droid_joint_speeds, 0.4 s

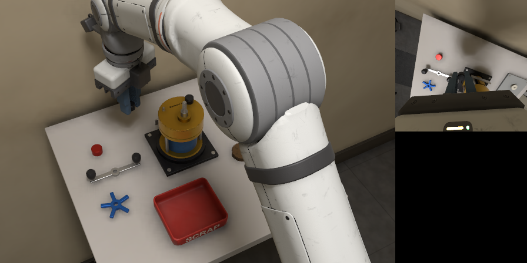R joints -5 40 77 0 63 -22, 690 50 104, 0 0 -100, 45 -89 0, 16. Torso joints 368. Camera 92 220 763, 56 -30 -77, -44 -90 3

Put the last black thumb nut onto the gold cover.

[0.10, -0.23, 0.08, 0.00, 0.16, -2.29, 1.00, 0.000]
